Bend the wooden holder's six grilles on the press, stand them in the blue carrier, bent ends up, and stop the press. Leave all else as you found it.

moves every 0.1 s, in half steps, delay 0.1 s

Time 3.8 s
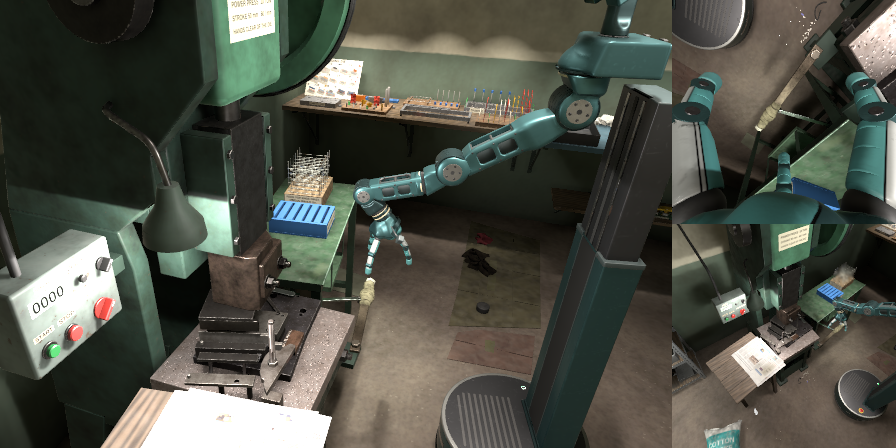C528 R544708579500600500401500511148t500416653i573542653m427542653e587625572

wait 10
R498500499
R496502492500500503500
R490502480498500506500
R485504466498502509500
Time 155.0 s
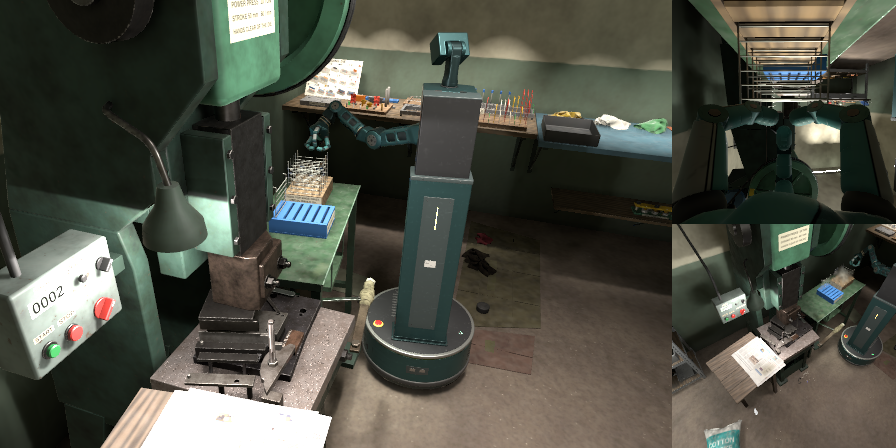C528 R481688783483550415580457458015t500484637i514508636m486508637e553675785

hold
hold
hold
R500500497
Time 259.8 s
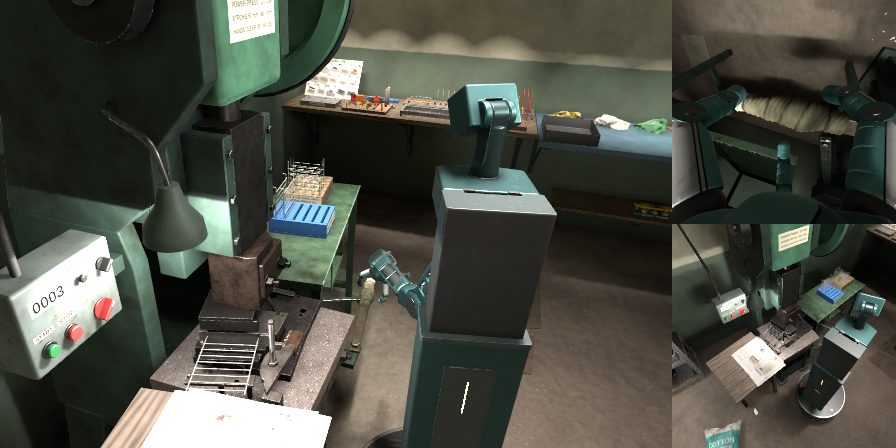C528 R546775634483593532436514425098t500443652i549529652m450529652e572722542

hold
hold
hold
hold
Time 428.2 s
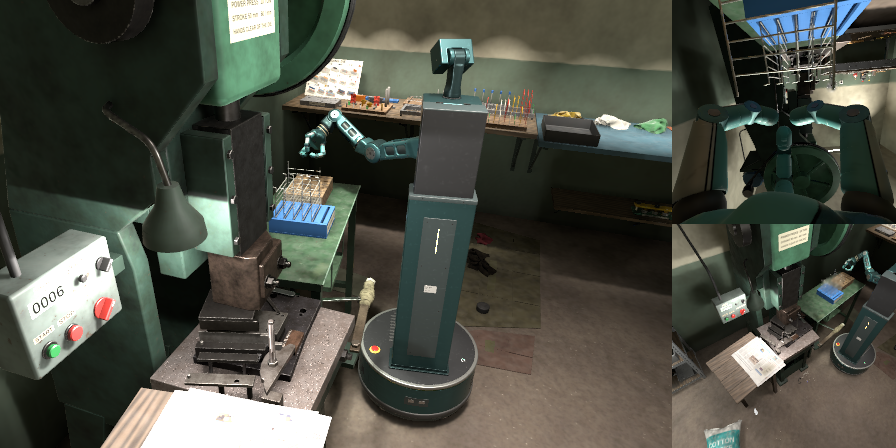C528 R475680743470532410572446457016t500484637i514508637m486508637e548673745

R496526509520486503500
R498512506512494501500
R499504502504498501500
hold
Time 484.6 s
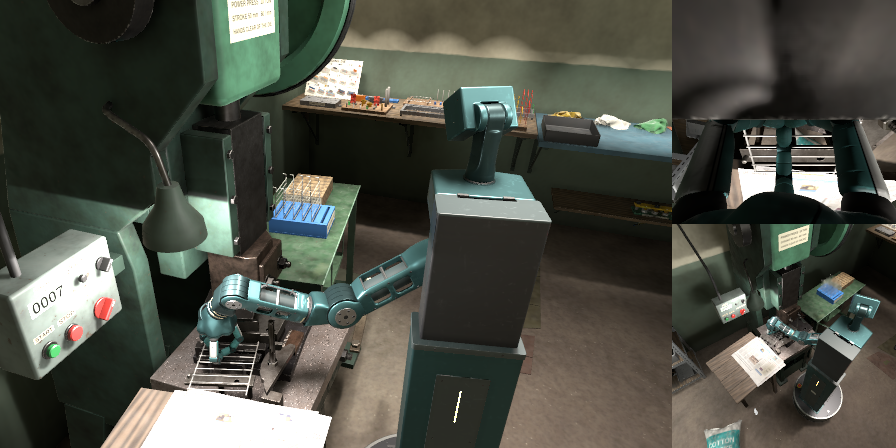C528 R432726485499600498585500448001t500493637i507504637m491505637e510686489

hold
R503500500
R503492500
R500482497
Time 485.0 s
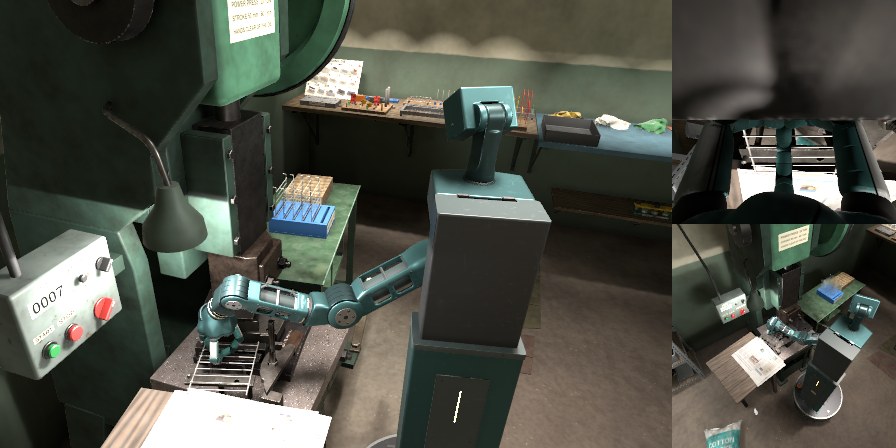C528 R432726485500600498585499448001t500493636i507504636m491505636e510686489

R499472494
R501468486
R500466477
R500472477
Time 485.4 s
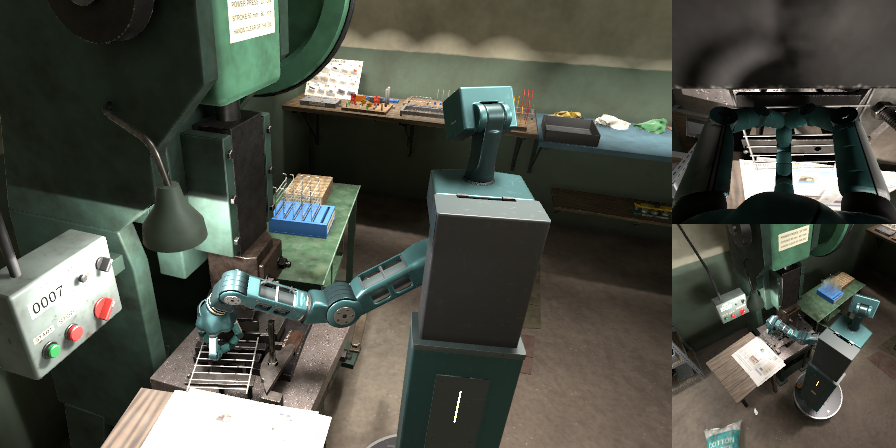C528 R432721483500600498585499448001t500493636i507504637m491505636e509684488

R500476483
R500486490
hold
hold
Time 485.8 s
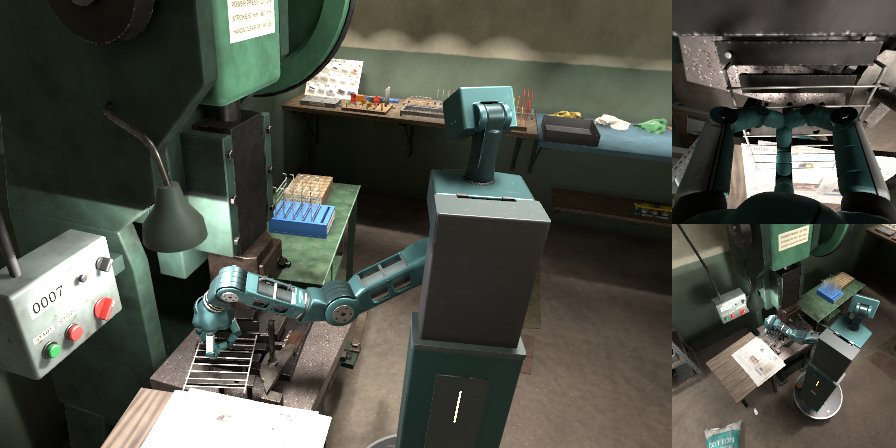C528 R432716479500600499585499448001t500493636i507504637m491505636e508681485

hold
hold
hold
hold
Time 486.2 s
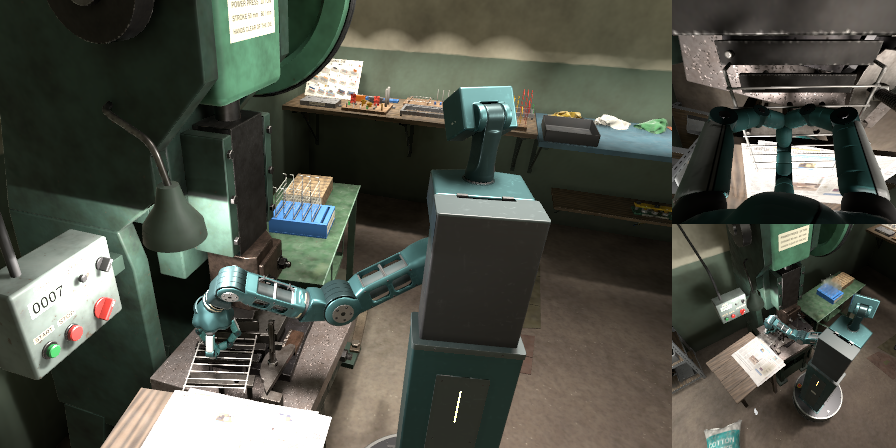C528 R432716479500600499585499448001t500493636i507504637m491505636e507681485

hold
hold
hold
hold
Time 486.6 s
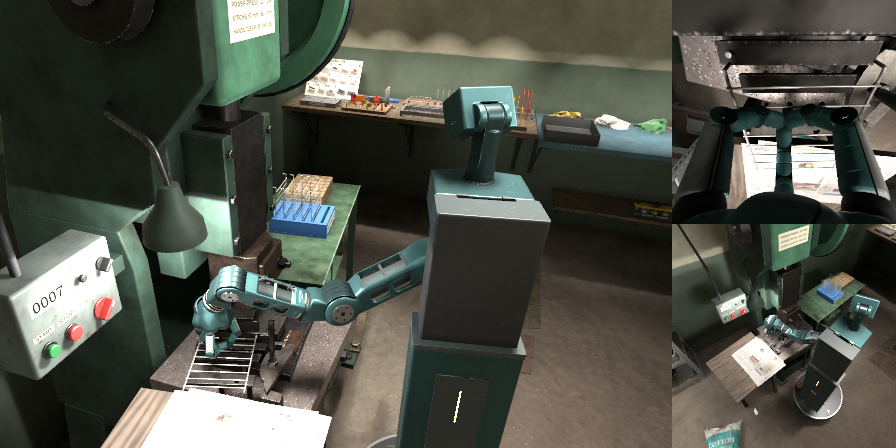C528 R432716479500600499585499448001t500493636i507504637m491505636e508681485

hold
hold
hold
hold
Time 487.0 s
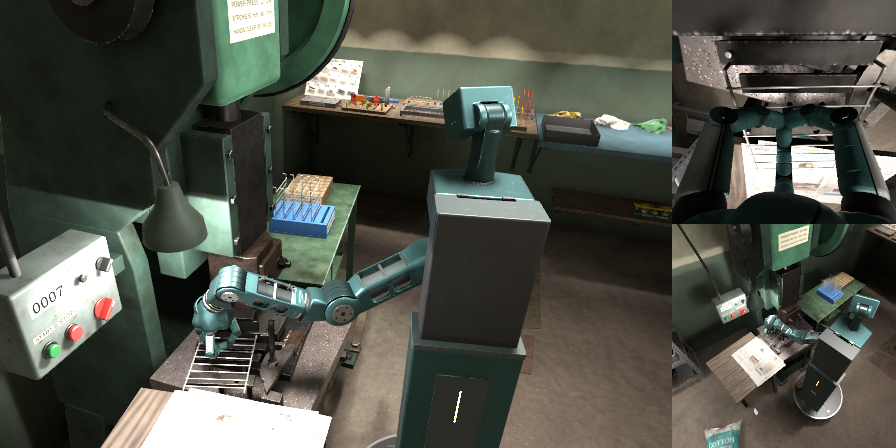C528 R432716479500600499585499448001t500493636i507504637m491505636e508681485

hold
hold
hold
R501498498497500500500
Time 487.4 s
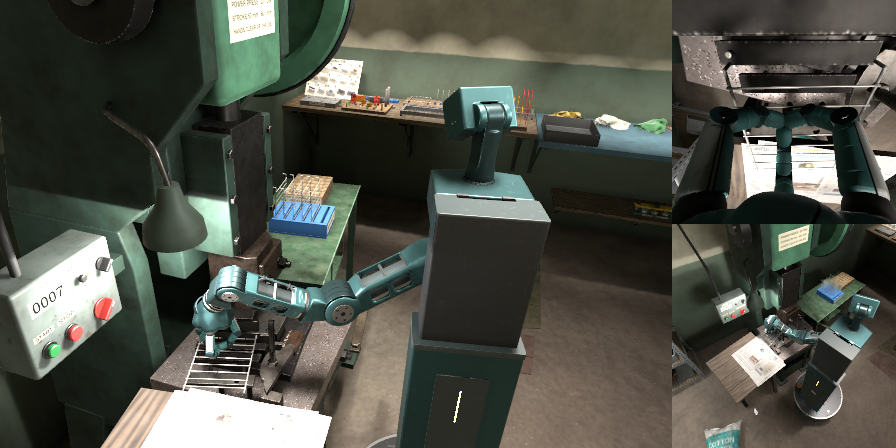C528 R432716479500600499585499448001t500493636i507504637m491505636e508681485

R500488487490500503500
R502474471481502506500
R508452449466504509500
R517434430450504513500
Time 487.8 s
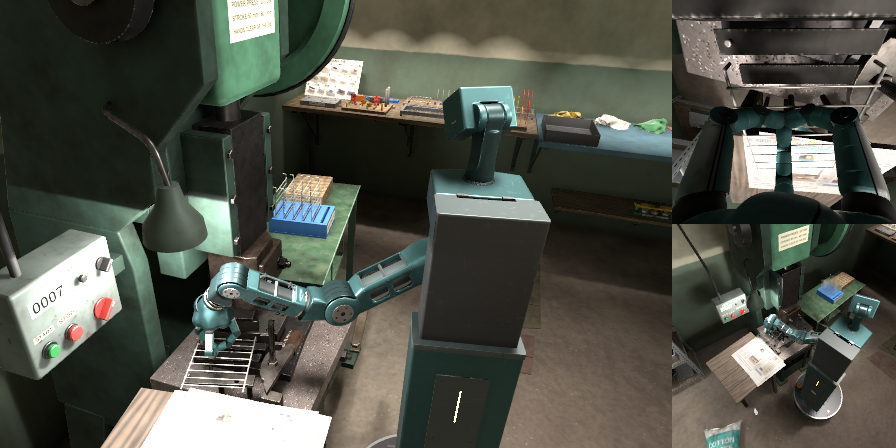C528 R432713476498600491585497448001t500493637i507504637m491505636e508681486

R531424426442504511500
R547420430440504507500
R562418444438504503500
R573420459437504501500
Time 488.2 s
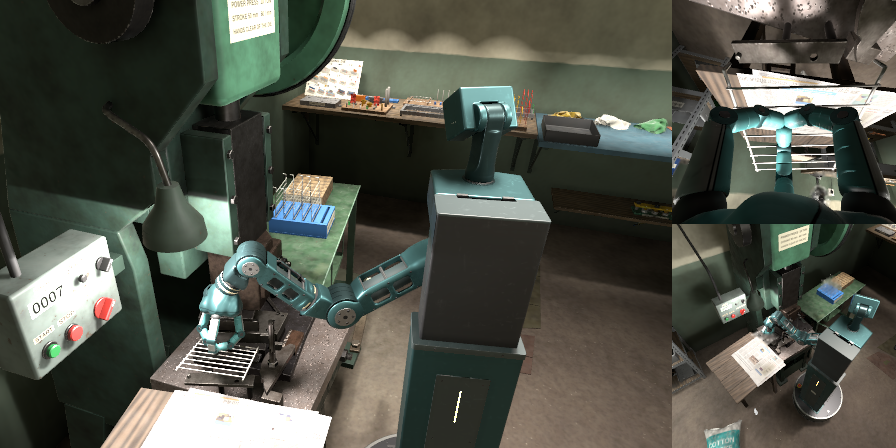C528 R438697460488588453584484448001t500493637i507504637m491505636e510686488

R582424474436502495500
R590428487439500492500
R596438502438500489500
R599448514438500486500
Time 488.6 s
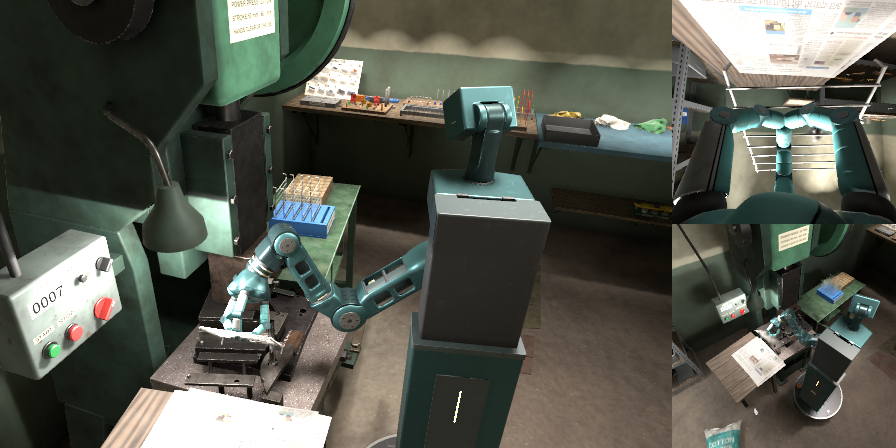C528 R453682452487562423583464457001t500493637i507504637m491505636e514694495

R603460532440500480500
R605470546442500477500
R602478554446500475500
R597482555452500474500
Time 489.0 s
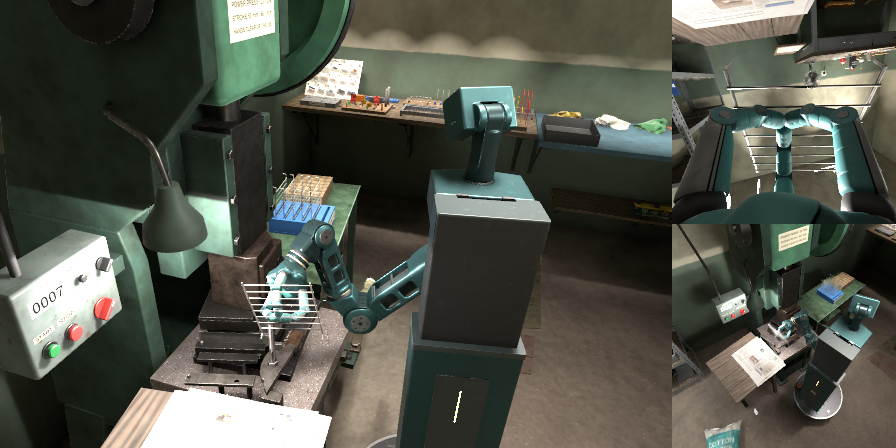C528 R477669457490520402576438480001t500493637i507504636m491505636e525707508

R575486543464500481500
R547492527477498488500
R520496513489498492500
R505498504
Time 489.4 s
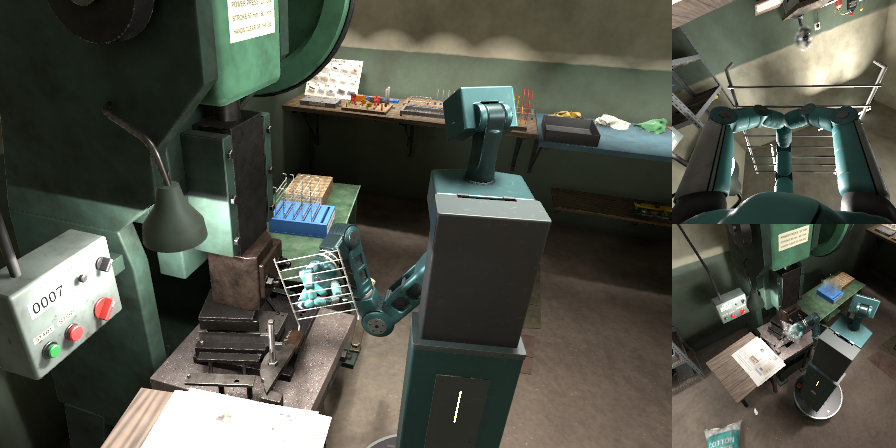C528 R494666466490494401566425498001t500493637i507504636m491505636e538716516

R500500500
hold
hold
hold
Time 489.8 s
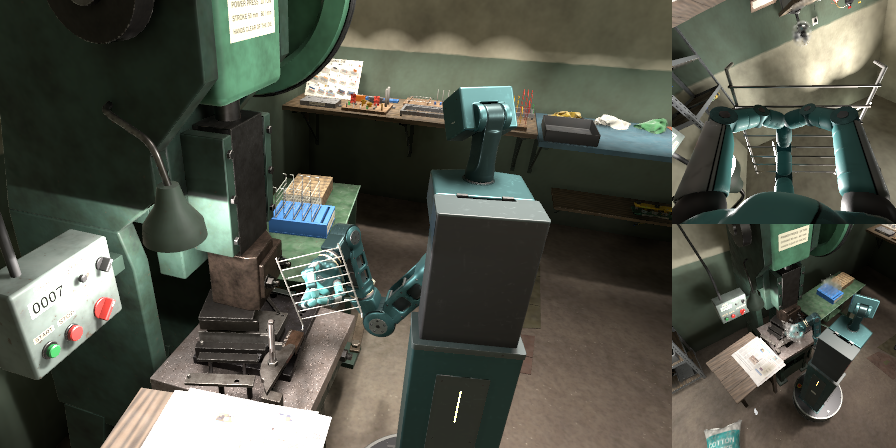C528 R494666467491493401565424499001t500493637i507504636m491505636e538716516

hold
hold
hold
hold
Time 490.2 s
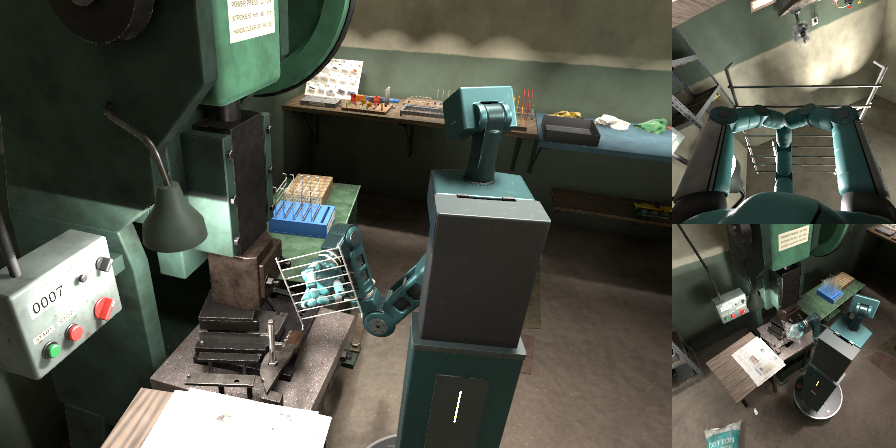C528 R494666467491493401565424499001t500493637i507504636m491505636e538716516

hold
hold
B504500500
B514500498
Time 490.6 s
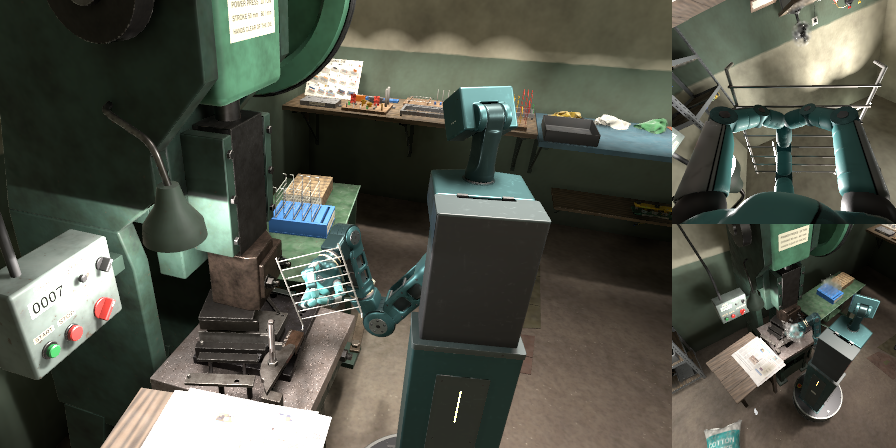C528 R494666467491493401565424499001t500493637i507504636m491505636e538716516

B526500497
B537500496
B546500494
B554500493
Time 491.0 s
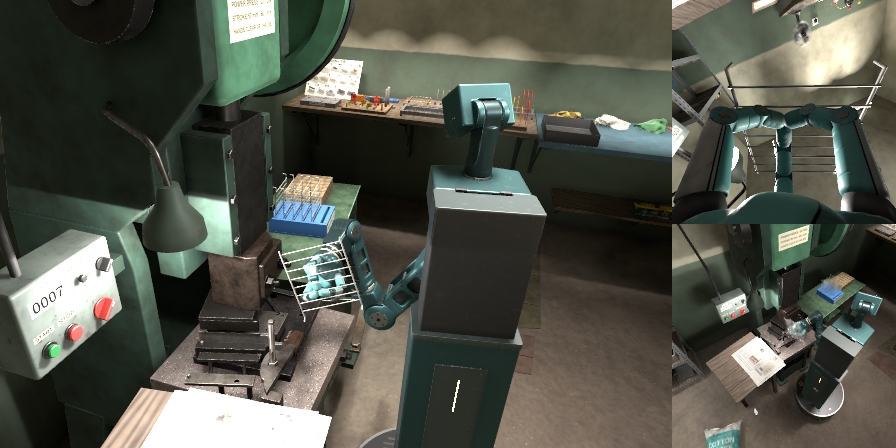C528 R495666477490493401565424498001t500493637i507504636m491505636e540716526

B560499492
B563499492
B565500493
B565500495
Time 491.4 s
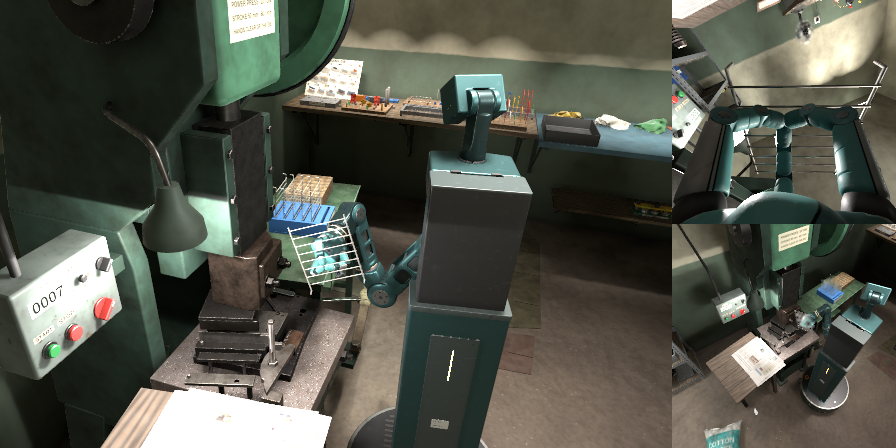C528 R498666504487493401565424497001t500493637i507504636m491505636e544716553

B563500492
B559499492
B552500493
B544500496
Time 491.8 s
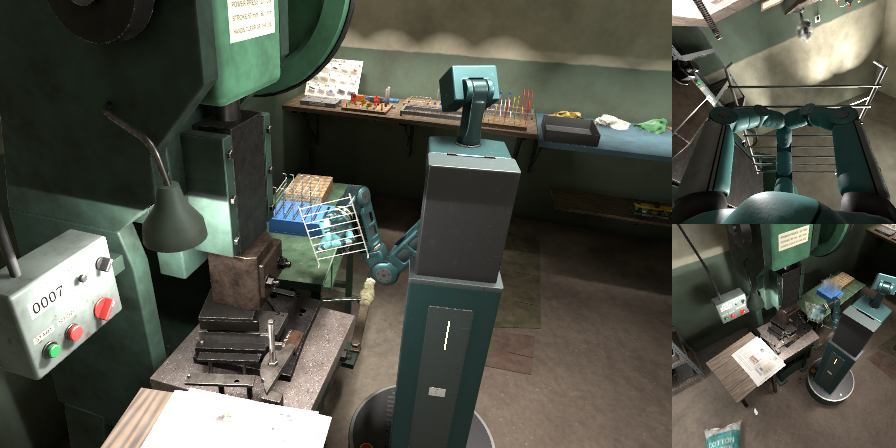C528 R502666534485493401565424496001t500493637i507504636m491505636e549716581

B534500497
B523500497
B511500498
hold
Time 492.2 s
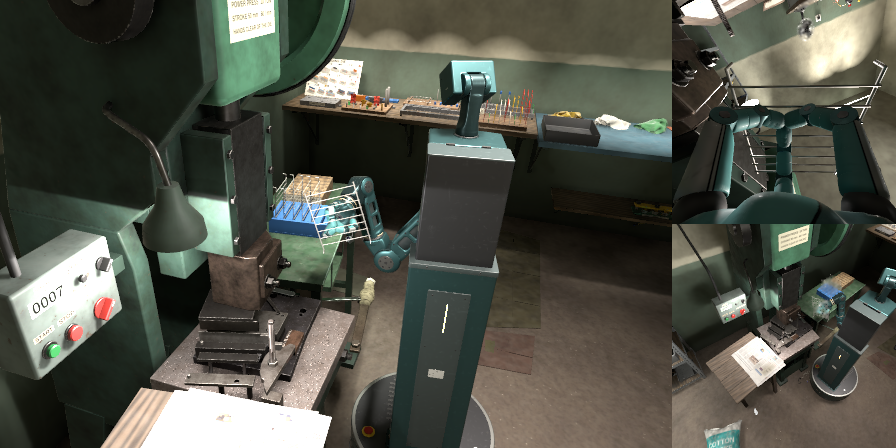C528 R505666551484493401565424495001t500493637i507504636m491505636e551716597

hold
hold
hold
hold
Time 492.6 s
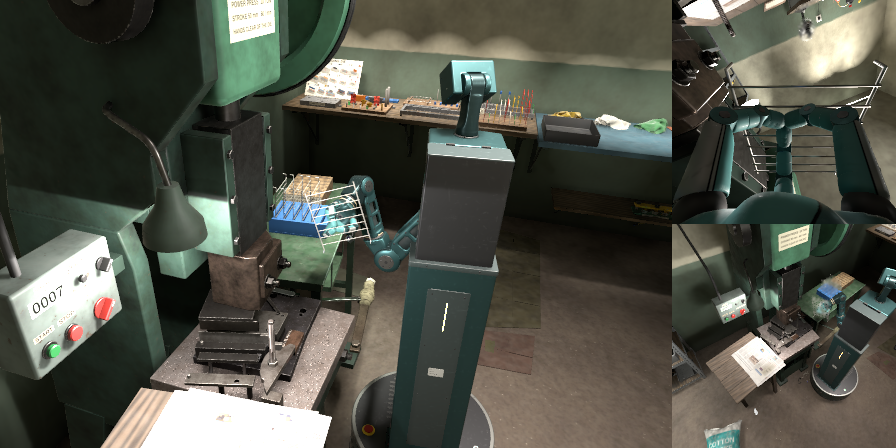C528 R505666550484493401565424495001t500493637i507504636m491505636e552716597

hold
hold
hold
hold
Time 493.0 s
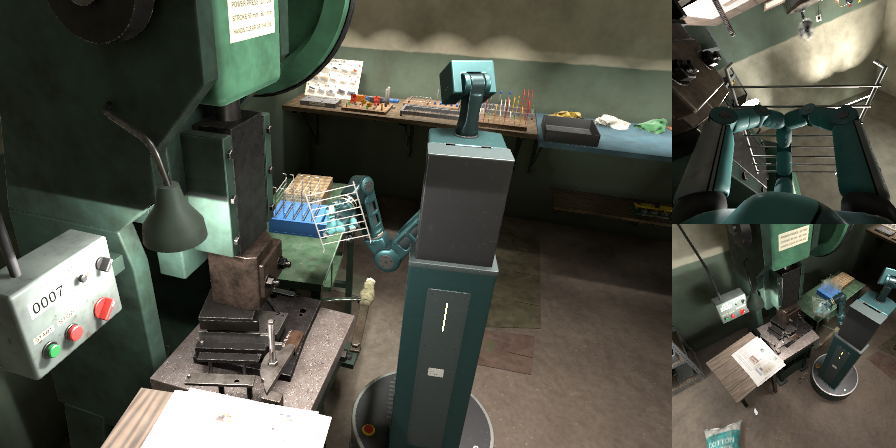C528 R505666551484493401565424495001t500493637i507504636m491505636e552716597

hold
hold
hold
hold
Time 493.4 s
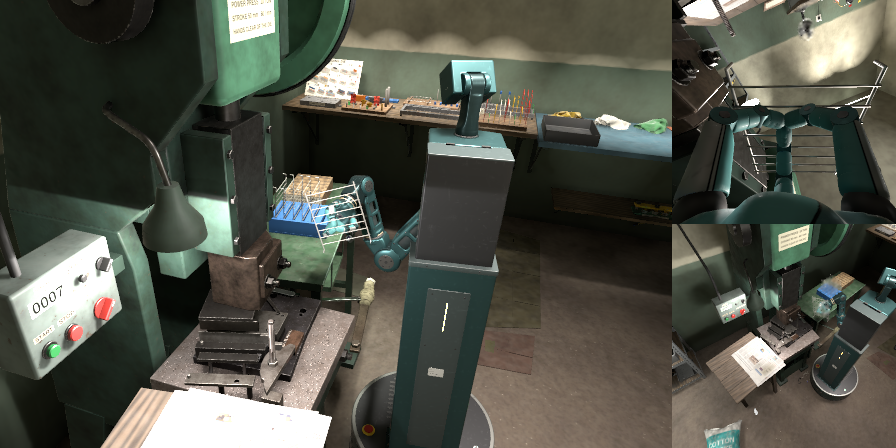C528 R505666551484493401565424495001t500493637i507504636m491505636e552716597

hold
R499500514493504492500
R496500532483508482500
R493498557470514470500
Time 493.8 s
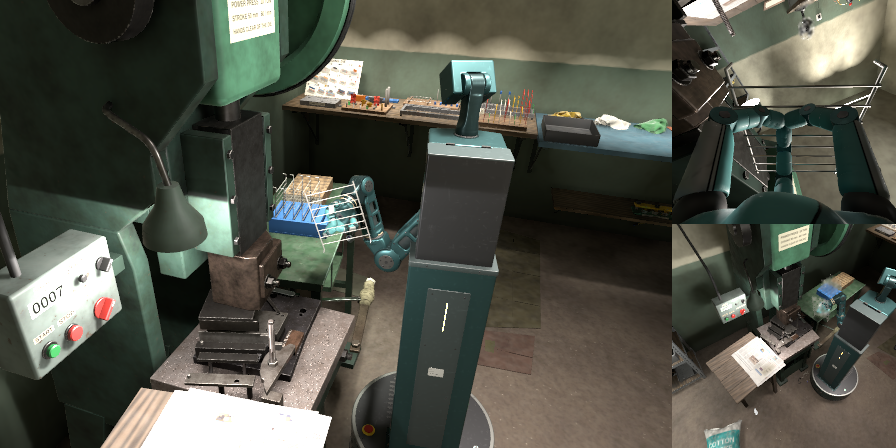C528 R504666552483492402563423496001t500493637i507504636m491505636e552716598

R491498578459518462500
R493500592451520456500
R493500597446522452500
R493502600446522452500
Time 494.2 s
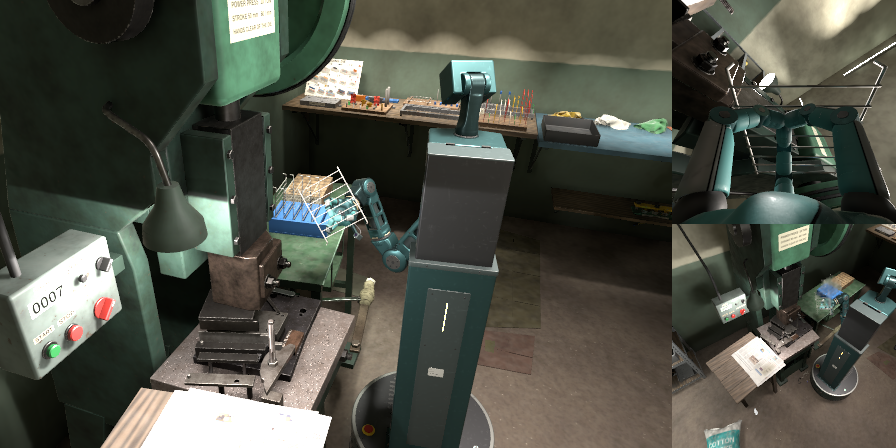C528 R502665568466471411541410514001t500493637i507504636m491505636e562720602

R495504601445522454500
R496506602444520455500
R499510604442520457500
R500512607441520459500
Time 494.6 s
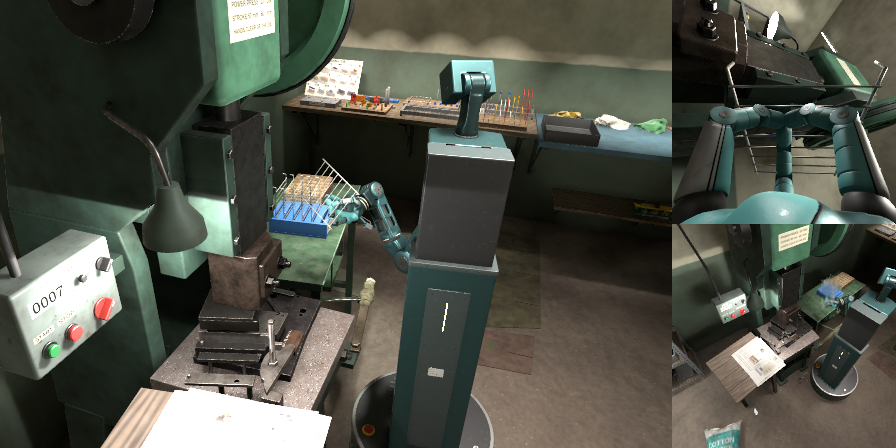C528 R501665591439455435513413548001t500493637i507504636m491505636e572723605

R501514606440518460500
R503516607442518461500
R506518609440518463500
R506520612438518463500
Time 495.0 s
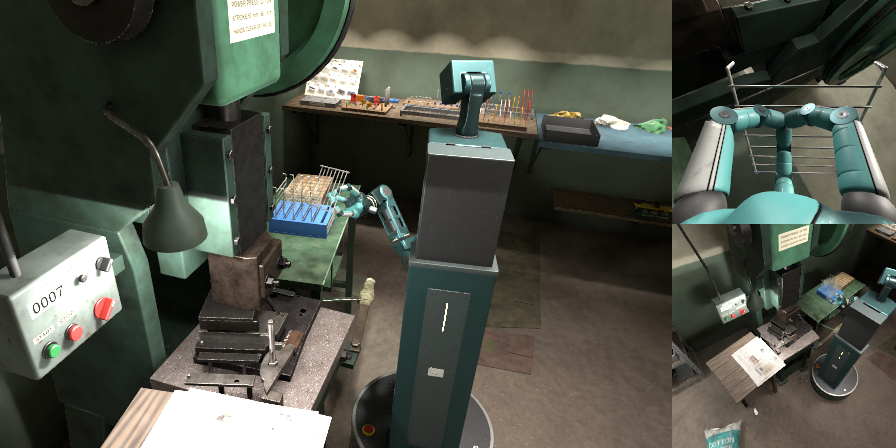C528 R500668615418455466499441580001t500493637i507504636m491505636e578724606

R506524612438516466500
R505526614437514468500
R502528614436514469500
R501530616436512472500
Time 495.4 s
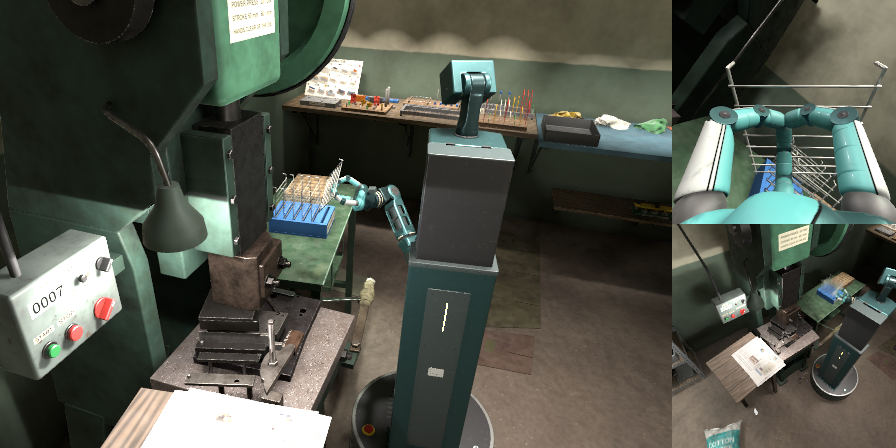C528 R502674641405469495500484599001t500493637i507504636m491505636e581723610

R499532614438512473500
R500534610439512475500
R500534600442510477500
R500528577456508482500
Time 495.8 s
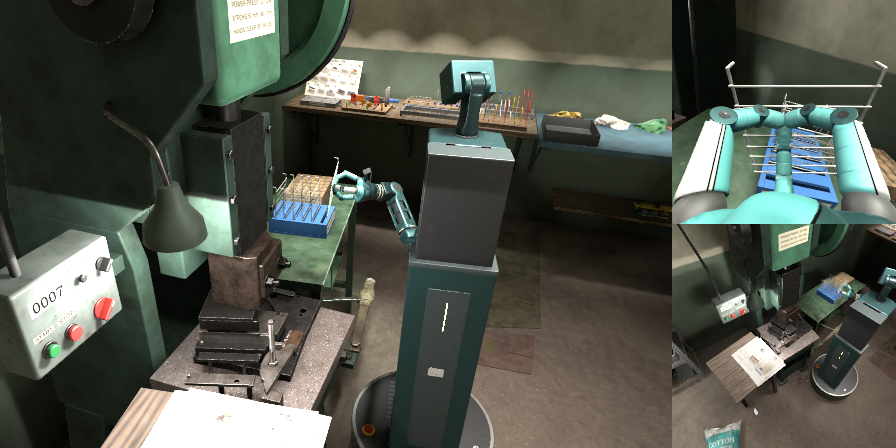C528 R502681666401491513510531595001t500493637i507504636m491505636e581720619

R500520550473506490500
R499510522486504495500
R499502504
R500498497501502498500
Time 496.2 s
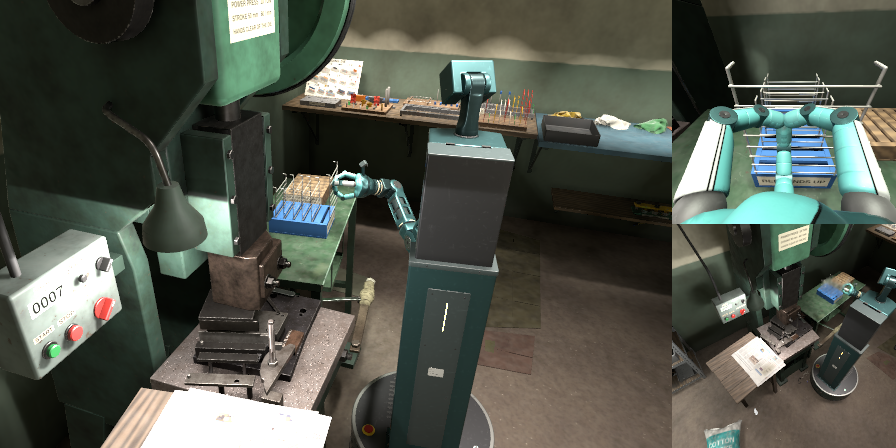C528 R502687679402504517517551584001t500493637i507504636m491505636e581717625

hold
hold
R500500500
hold
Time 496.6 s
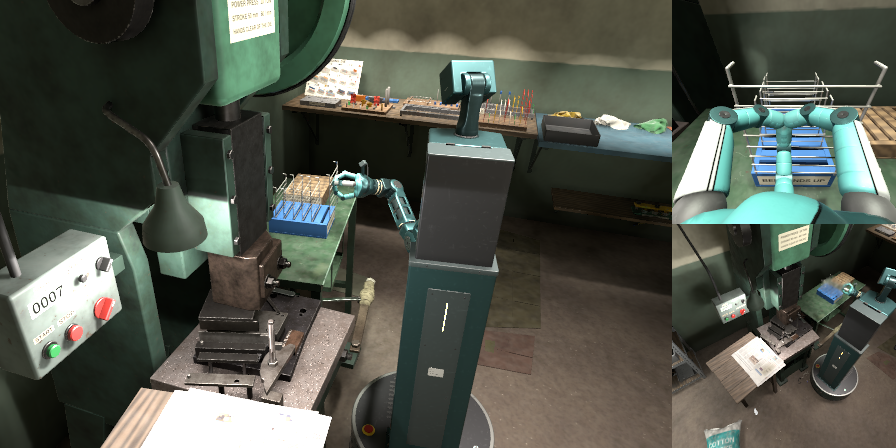C528 R502686678402504518518551584001t500493637i507504636m491505636e581717624

hold
R489500502500498503500
R475502504
R466508505500498503500
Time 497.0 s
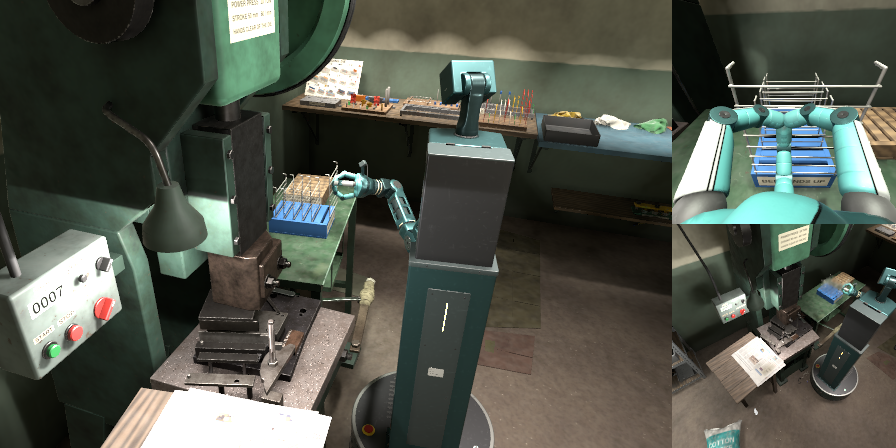C528 R501686678402503518517551584001t500493637i507504636m491505636e581717625

R465512506502498504500
R478516503
R494522501
R501526498
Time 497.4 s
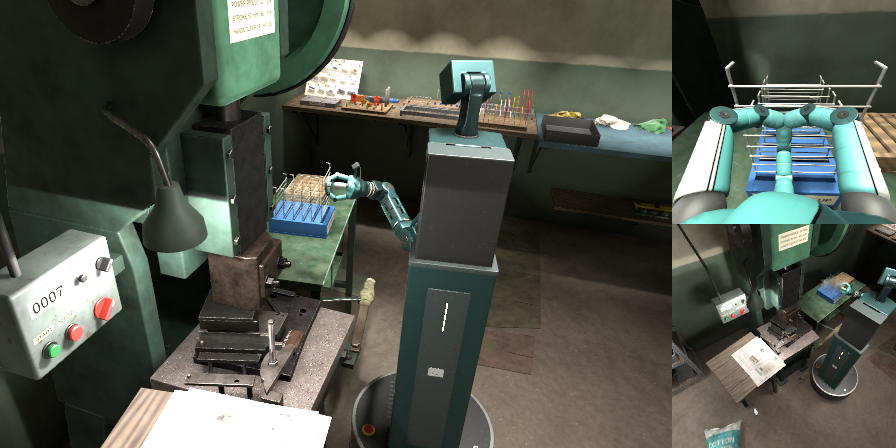C528 R494689680401501516514551585001t500493637i507504636m491505636e577715626

R503528500
R500536500
R499542502
R500544500
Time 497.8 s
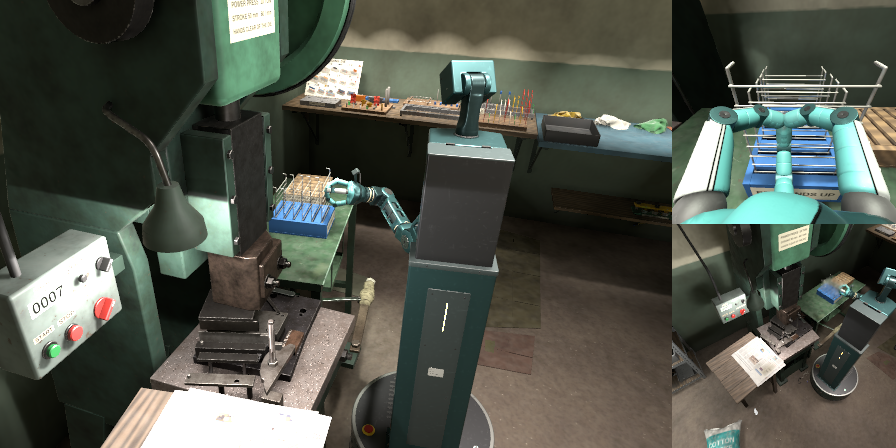C528 R495696679401501516514551585001t500493637i507504636m491505636e578716625

R500540500
R500530500
R500518500
hold
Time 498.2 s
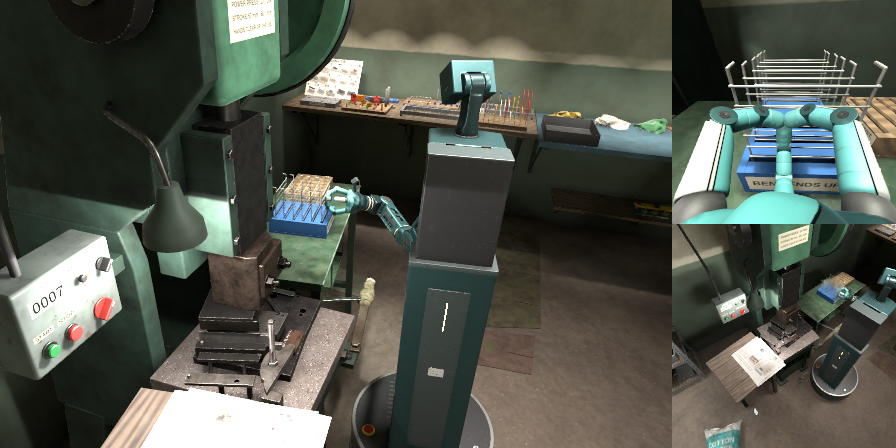C528 R494704680401501516515551585001t500493637i507504636m491505636e578716624

hold
hold
hold
hold
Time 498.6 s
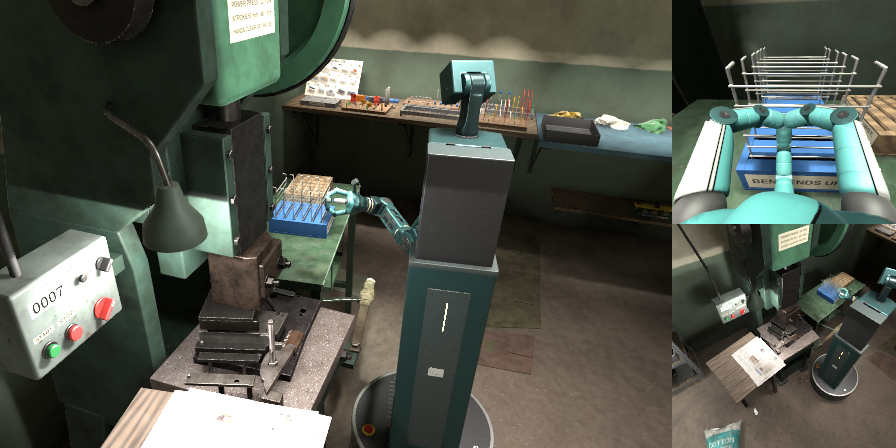C528 R494705680401501516515551585001t500493637i507504636m491505636e578717624

hold
hold
hold
hold
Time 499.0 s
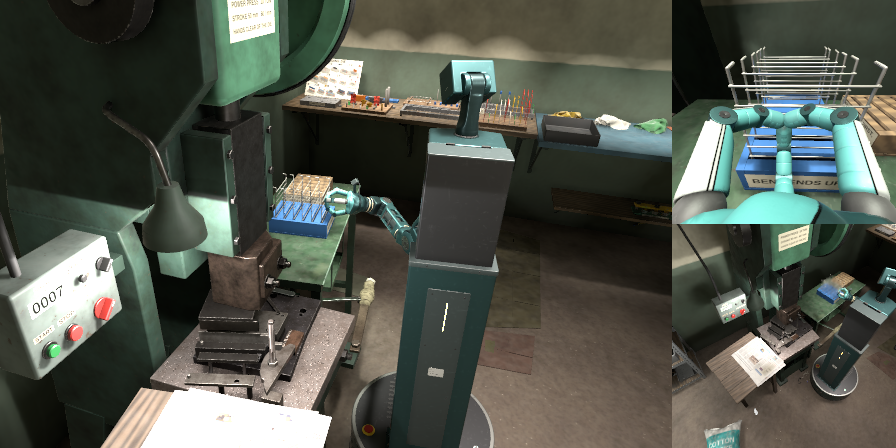C528 R494705680401501516515551585001t500493637i507504636m491505636e578717624

hold
hold
hold
hold
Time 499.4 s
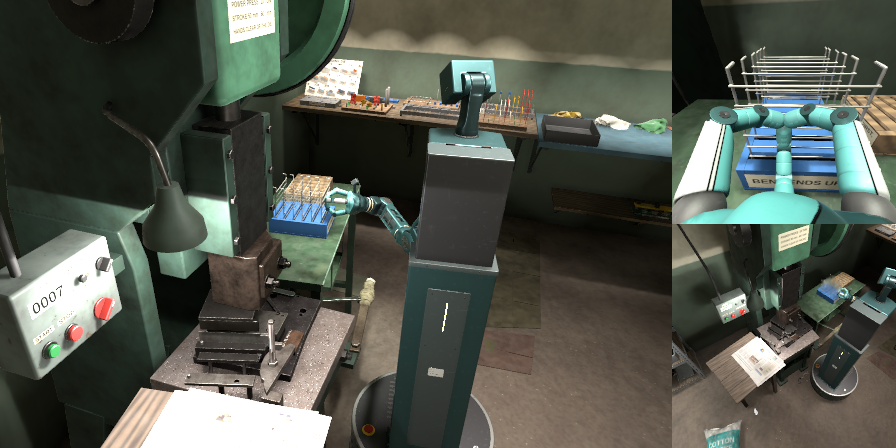C528 R494705680401501516515551585001t500493637i507504636m491505636e578717624

hold
hold
hold
Rt500502498i497498497
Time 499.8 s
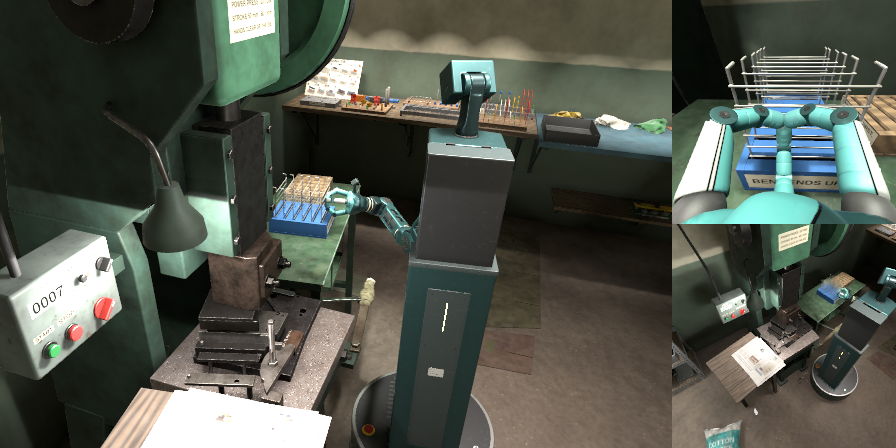C528 R494705680401501516515551585001t500493637i507504636m491505636e578717624

Rt500498498i500500498m501499498
Rt500494500i505503500m497502500
Rt500492500i506504500m495503500
Rt500493501i506504501m495503501
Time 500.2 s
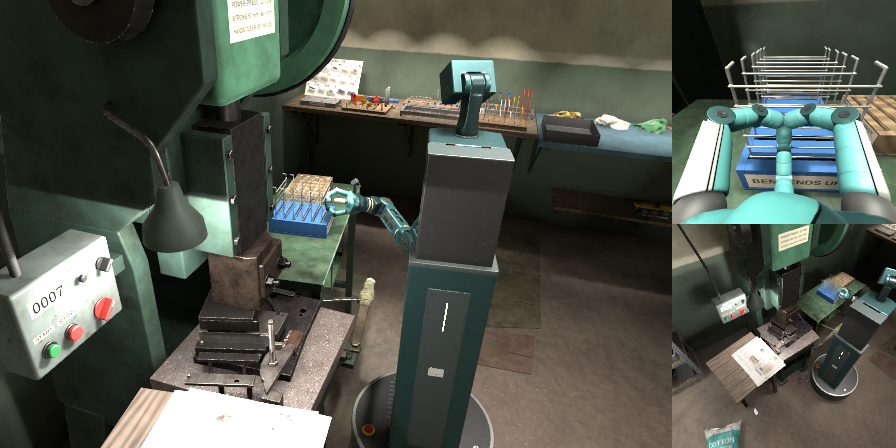C528 R494705680401501516515551585004t500490636i508505636m491505635e578717624

Rt500497500
Ri501501500
hold
R503500500
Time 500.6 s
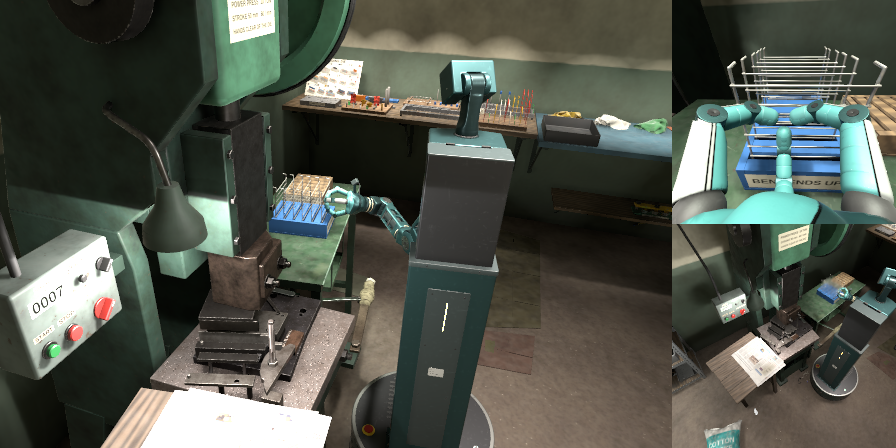C528 R494705680401501516515551585016t500484636i514508637m486508636e578717624

R506500499
R515498496
R530496493
R539492484504500501500
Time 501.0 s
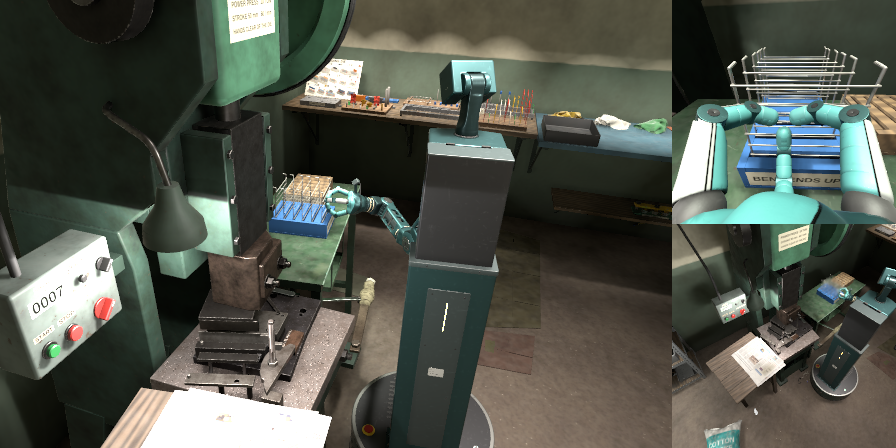C528 R496705679401501516515550585016t500484636i514508636m486508636e579717623

R540484467513498500500
R530474443522496497500
R514462418534494498500
R501454401542494497500
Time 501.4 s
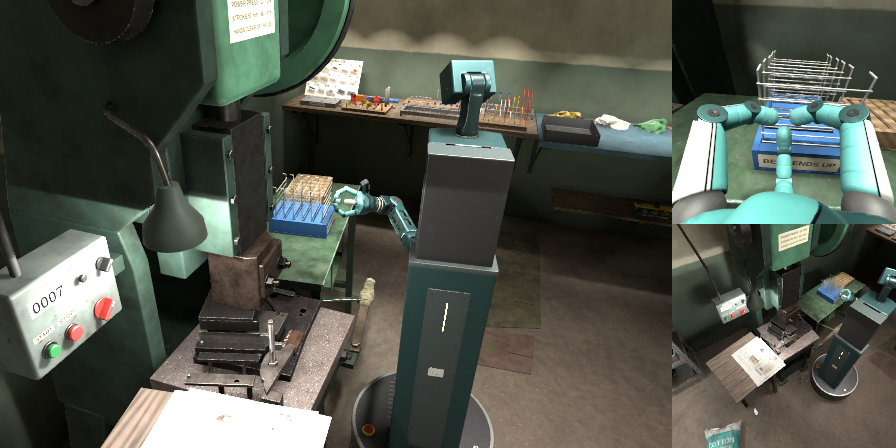C528 R504701672401501515514542589016t500484636i514508636m486508636e583721617

R495452394544494495500
R493450390544494495500
R495448386542496497500
R499448387540496497500
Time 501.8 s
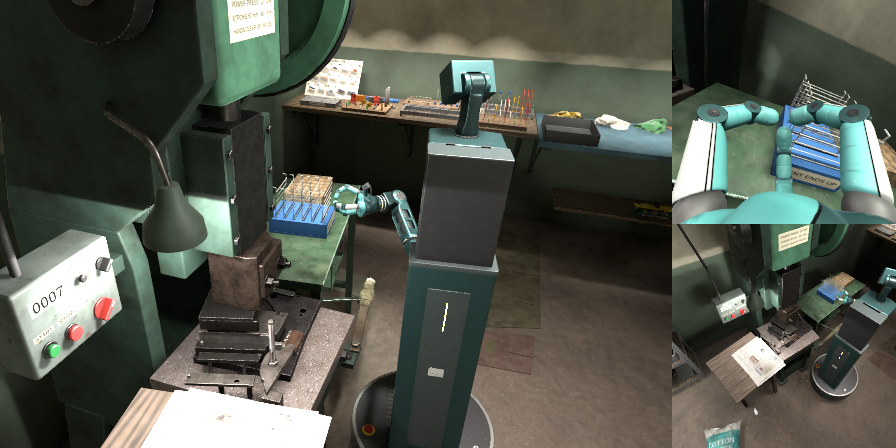C528 R503691649401500512512511599016t500484636i514508636m486508636e585725607

R504448388540496497500
R506456405532496497500
R506470432521496498500
R504482461512498501500
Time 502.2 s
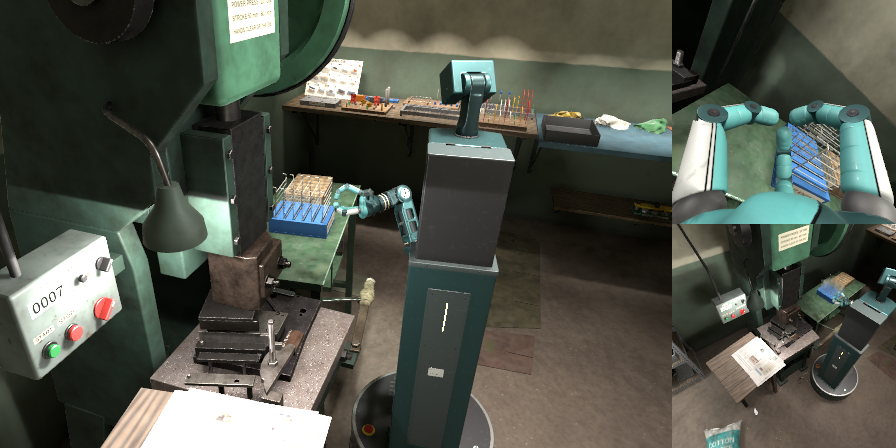C528 R503681626401500510510483598016t500484636i514508636m486508636e585727599

R502492484
hold
hold
hold
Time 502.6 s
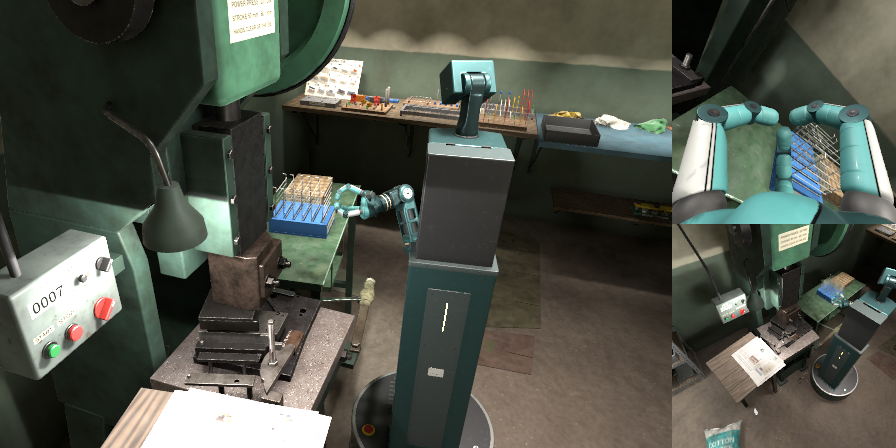C528 R504678620400500510510478597016t500484636i514508636m486508636e585727598

hold
B495500500
B488500501
B480500501
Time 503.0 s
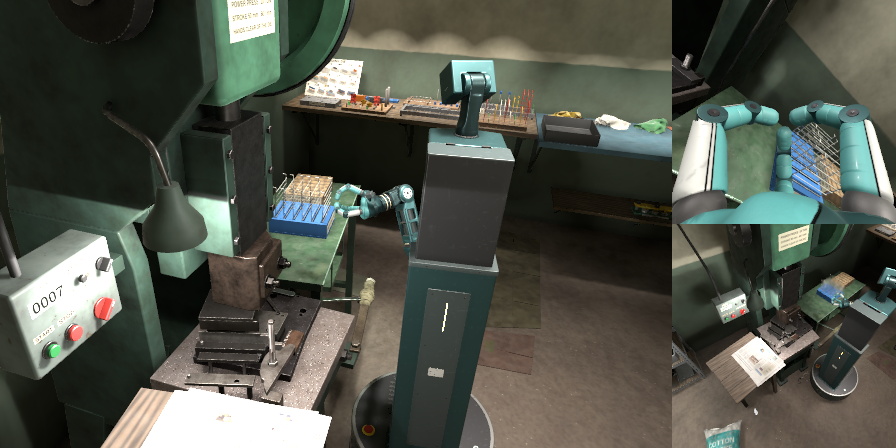C528 R504678620400499509509478597016t500484636i514508636m486508636e585727598

B472500502
B464500502
B457500503
B451500503
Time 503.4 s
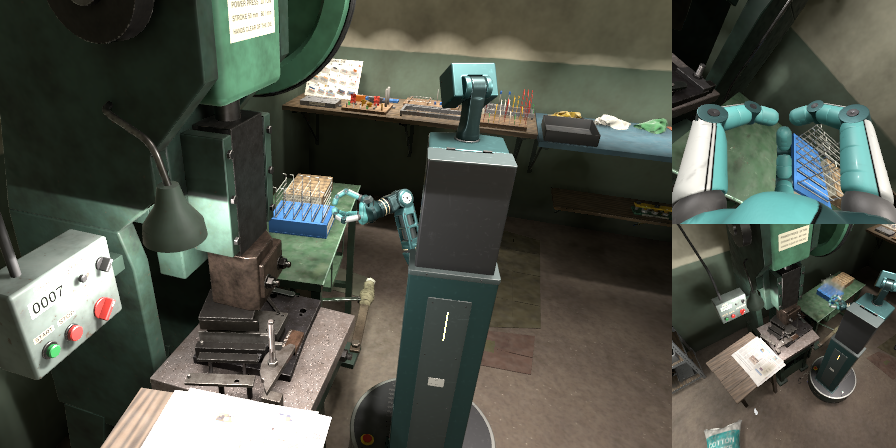C528 R502678609400499509509478597016t500484636i514508636m486508636e582727586

B446500504
B441500504
B437500504
B433500504
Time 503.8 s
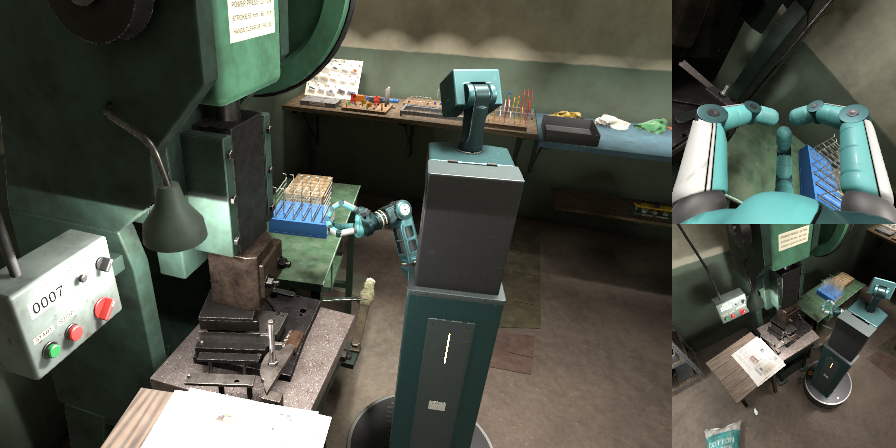C528 R497678585400499508508478597016t500484636i514508636m486508636e578727563

B431499505
B429499505
B429500503
B430500502
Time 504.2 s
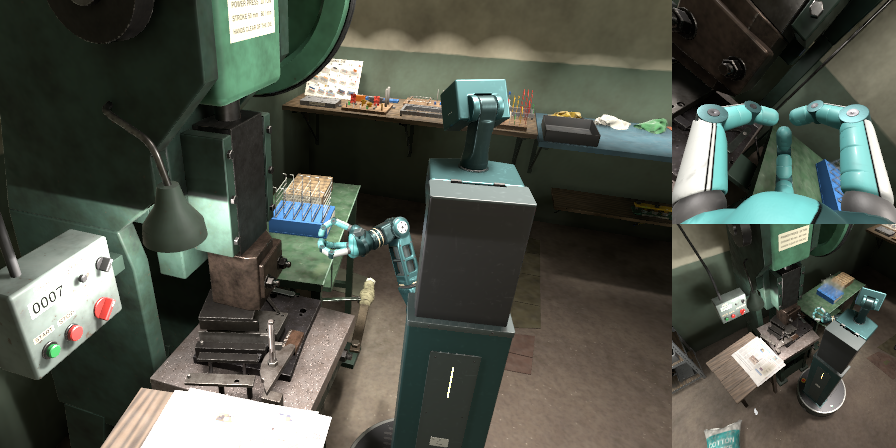C528 R492678553400499506506478597016t500484636i514508636m486508636e573727534

B431500504
B433500504
B436500504
B440500504
